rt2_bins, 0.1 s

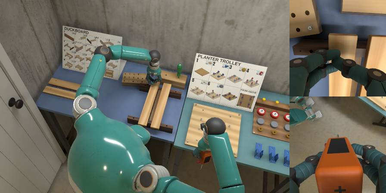R 258 -301 392, 3 0 -100, 89 -46 2, 35, tips 0 -25 144, 12 27 146, -12 28 146. L 541 290 106, 1 0 -100, 50 -86 0, 0, tips 0 -1 137, 12 -4 141, -12 -4 141. Base. Camera -256 -487 1483, 40 43 -81, 73 -69 -1

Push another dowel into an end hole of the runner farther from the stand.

0 128 128 128 128 128 128 214 128 128 128 128 128 128 128 128 128 124 147 128 128 128 128 231 128 128 128 128 128 128 128 128 128 128 128 128
